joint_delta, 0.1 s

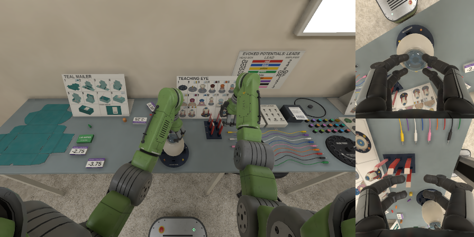R joints 10 19 58 34 130 144 -65, 597 -262 194, 0 12 -99, -100 -1 0, 33, tips 19 -25 131, 18 25 131, -18 24 131, -18 -24 131. L joints -22 -4 74 45 116 154 20, 497 24 192, 0 -1 -100, 45 89 -1, 26, tips 18 22 147, 18 -20 144, -18 -23 146, -18 26 148. Torso joints 811. Base. Head 0 50. Camera 107 -1 794, 64 0 -77, 0 -100 0

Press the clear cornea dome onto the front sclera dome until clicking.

R500505496497501499501501t500500500i500500500m500500500r500500500 L499500484509505489509513t500503499i500487505m500498500r500498498 T499 B500500500 E499500
